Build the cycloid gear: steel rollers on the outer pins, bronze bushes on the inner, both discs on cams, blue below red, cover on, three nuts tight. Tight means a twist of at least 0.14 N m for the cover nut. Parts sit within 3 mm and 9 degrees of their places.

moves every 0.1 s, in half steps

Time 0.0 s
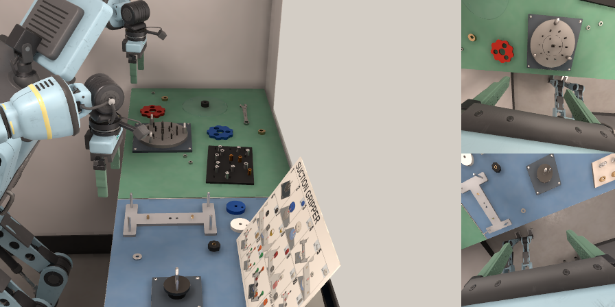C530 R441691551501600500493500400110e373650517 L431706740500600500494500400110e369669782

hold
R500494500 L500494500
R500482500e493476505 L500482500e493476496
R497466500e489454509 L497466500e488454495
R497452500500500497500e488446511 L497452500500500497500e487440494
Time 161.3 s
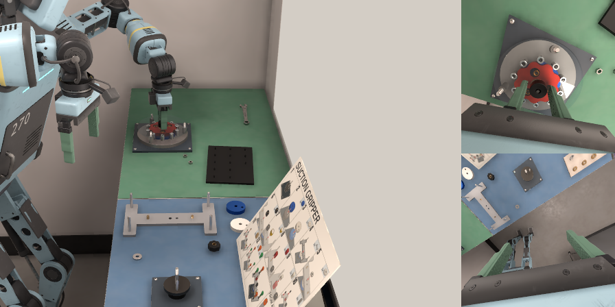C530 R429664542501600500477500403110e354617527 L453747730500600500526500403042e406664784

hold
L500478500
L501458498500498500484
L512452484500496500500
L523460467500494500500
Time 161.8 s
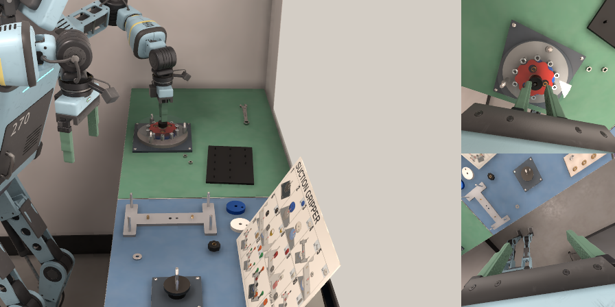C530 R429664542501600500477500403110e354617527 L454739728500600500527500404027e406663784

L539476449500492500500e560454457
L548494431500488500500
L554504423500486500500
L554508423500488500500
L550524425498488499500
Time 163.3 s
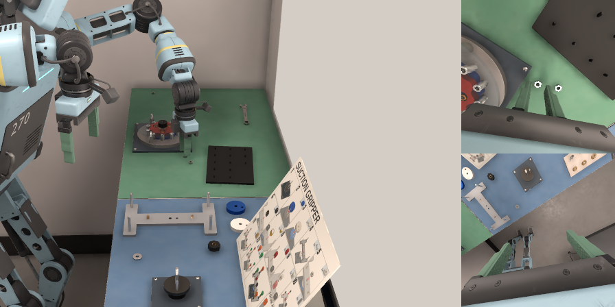C530 R429664542501600500477500403110e354616527 L475755699500600500544500410026e439656751

L502516501500494500500
L502520501
L500520500
hold
hold
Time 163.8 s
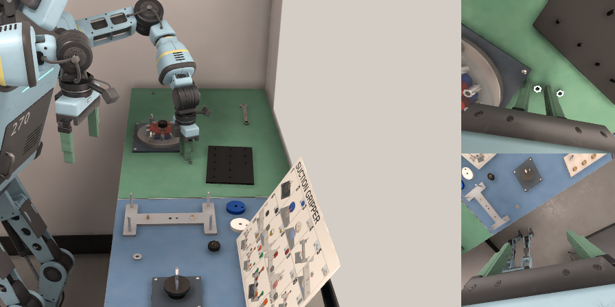C530 R429664542501600500477500403110e354617527 L475759699500600500546500411026e440658749

hold
L499502502500500500474
hold
L500502500
hold
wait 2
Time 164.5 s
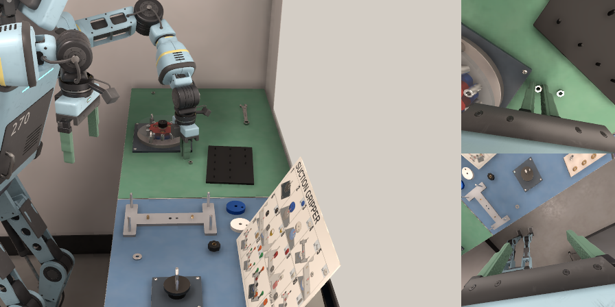C530 R429664542501600500477500403110e354617527 L475759699500600500546500411012e440658749

L500480500
L500456500e486486520
L493430503500494500500e477470525
L479420509500486500500e470462532
L457424519500470500500
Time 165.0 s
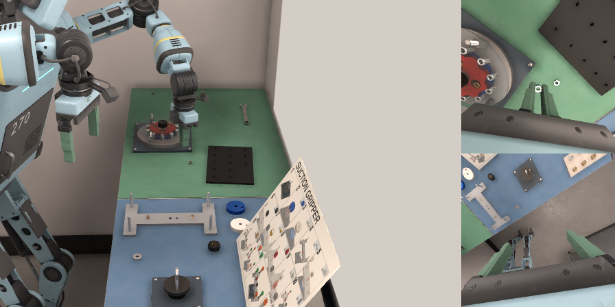C530 R429664542501600500477500403110e354616527 L474747700501600500549499413012e435652755

L431450532500456503500
L421466535500448500500
L413490539502444501500
L419502536500446503500
L432508530499454502500
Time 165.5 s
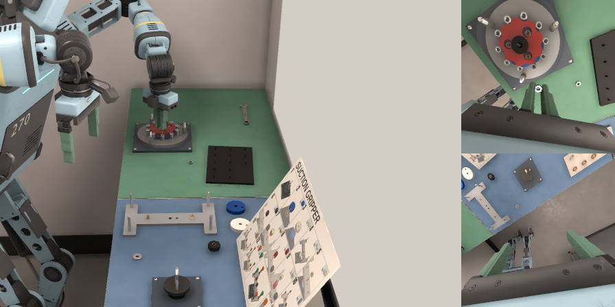C530 R429664542501600500477500403110e354617527 L452738709500600500584500446012e420650771

L455518519500470500500
L477526508502484501500
L492520504
hold
L500500500
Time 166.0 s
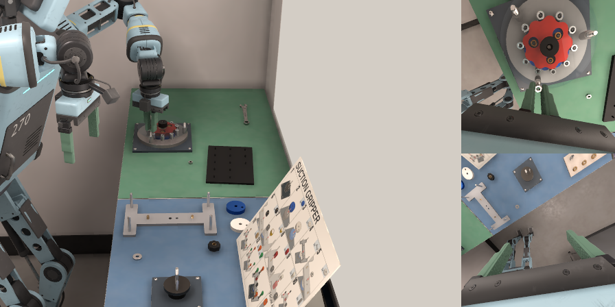C530 R429665542501600500477500403110e354617527 L446742712500600500592500460012e417653775

hold
L500502500
L500508500
L500514500
L500516500
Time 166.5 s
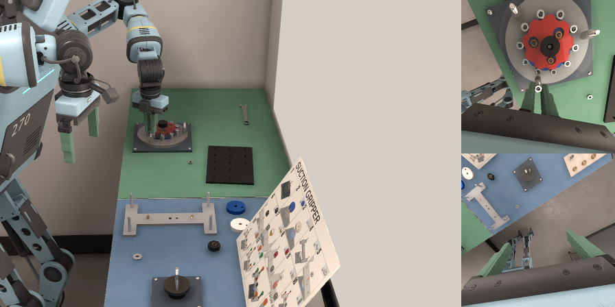C530 R429664542501600500477500403110e354617527 L445743712500600500592500460012e417653774

L500514500
L500508500
L501504498498500499500
hold
hold
L501502498498548499500e499504502
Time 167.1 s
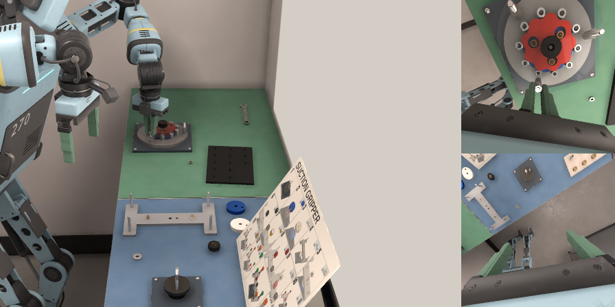C530 R429664542501600500477500403110e354617527 L445746712500600500592500460012e418654774

L500502500498598499500
L500502500498614499500e499502502
L500502500500616500500
L500502500500616500500
L500502500500614500500e501500498
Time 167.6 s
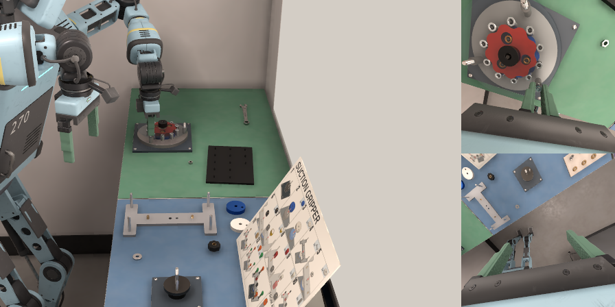C530 R429665542501600500477500403110e354616527 L445746712500600500514500401012e418653774

L500500500500614500500
L500500500498614499500
L501500498498614499500
L501500498500616500500e503494495
L501500498500616500500
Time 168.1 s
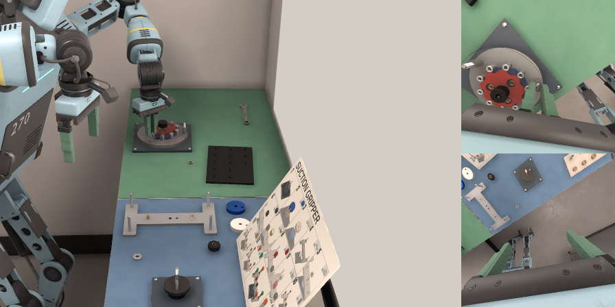C530 R429664542501600500477500403110e354617527 L445746713500600500418500442012e418652773

L500500500498614499500
L500500500498616499500
L501500498500616500500e503500500
L501500498501614498500
L501500498498614499500
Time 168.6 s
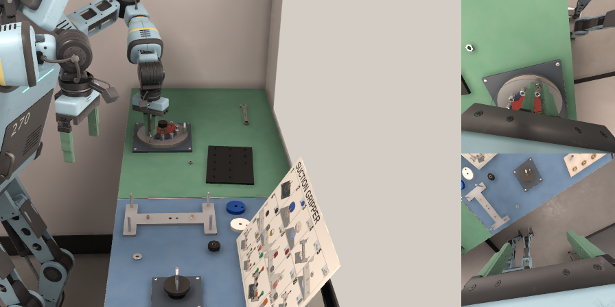C530 R429664542501600500477500403110e354617527 L445746713500600500411500546012e419651773

L501500498498616499500
L501500498498616499500
L501500498498616499500
L501500498498614499500e499502502
L501500498498614499500
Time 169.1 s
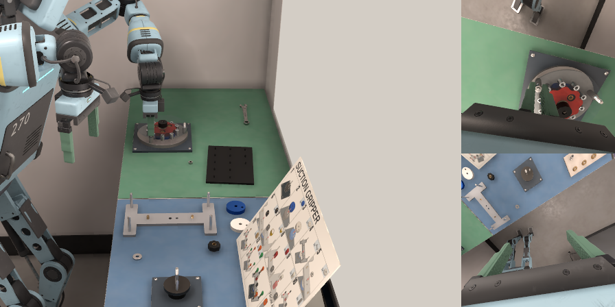C530 R429664542501600500477500403110e354617527 L445746712500600500501500600012e419650772

L501500498498614499500
L501500498498616499500
L501500498498608499500
L501500498498566499500
L501500498500522500500
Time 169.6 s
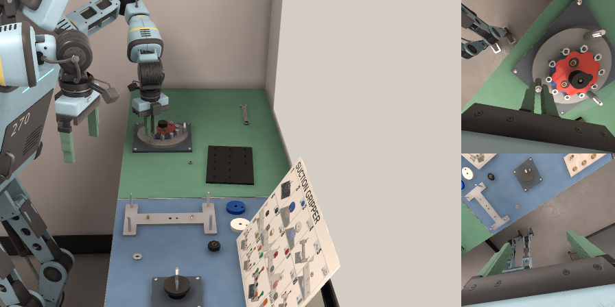C530 R429664542501600500477500403110e354617527 L445746712500600500581500559012e419649771

hold
hold
L501500498500500500514
L501500498500500500508
hold
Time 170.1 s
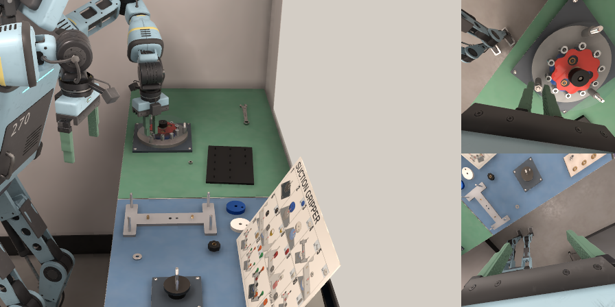C530 R429664542501600500477500403110e354617527 L446746712500600500582500557024e420648770

hold
L499500502500472500500
L499500502500426500500e495508507
L500500500500396500500
L500498500500388500500
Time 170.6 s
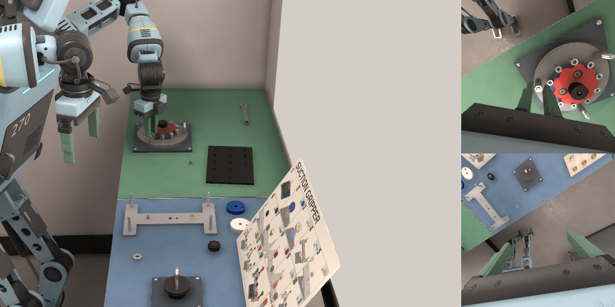C530 R429665542501600500477500403110e354617527 L446746712500600500547500588020e419649771

L502498501500386500500
L500500500502384501500
L500500500502386501500e500506503
L500498500500386500500
L499500502500386500500
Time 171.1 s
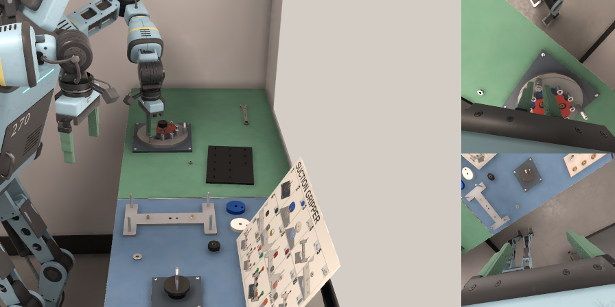C530 R429664542501600500477500403110e354617527 L446745712500600500444500583020e419650772

L500500500500386500500
L500500500500386500500
L500500500502386501500e499508504
L500500500502384501500
L500500500500386500500
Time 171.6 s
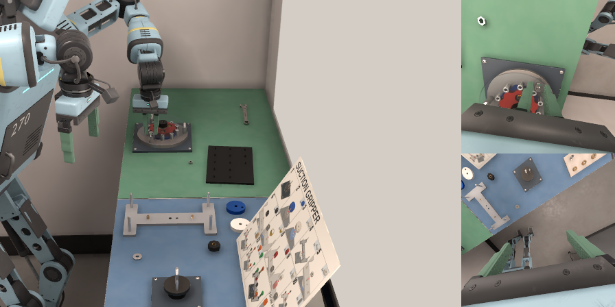C530 R429664542501600500477500403110e354617527 L446745712500600500401500488020e418652773

L500500500500386500500
L500500500500386500500
L500500500500386500500
L500500500499386502500
L500500500499386502500e498506503
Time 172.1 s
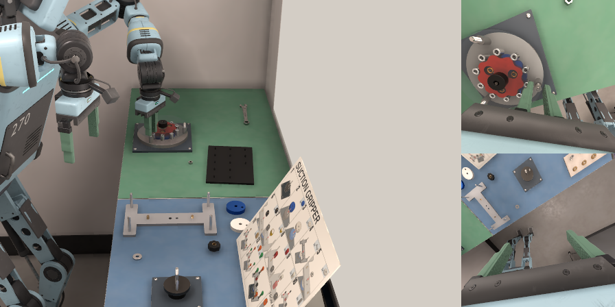C530 R429664542501600500477500403110e354617527 L446745713500600500465500406020e418652773

L500500500500386500500
L500500500500386500500
L500500500500386500500e499508502
L500500500502384501500
L500500500502386501500
